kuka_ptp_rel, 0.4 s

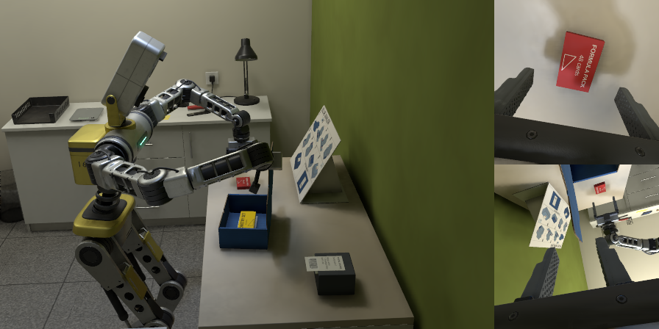R joints 99 44 -82 59 -36 86 -70, 546 -183 352, -1 85 -53, -100 -2 0, 45. L joints 109 72 -123 105 -88 74 -50, 402 378 87, 0 0 -100, 99 17 0, 98. Torso joints 398. Base. Camera 683 -1720 1059, -11 90 -41, 99 11 -3

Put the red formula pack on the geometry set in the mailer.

R: PTP_REL {A1 0.01, A2 0.07, A3 0.01, A4 0.07, A5 0.02, A6 0.00, A7 0.00}
L: PTP_REL {A1 -8.46, A2 -2.56, A3 0.39, A4 -2.76, A5 -3.14, A6 -7.25, A7 0.95}
L: GRIP(81.3)
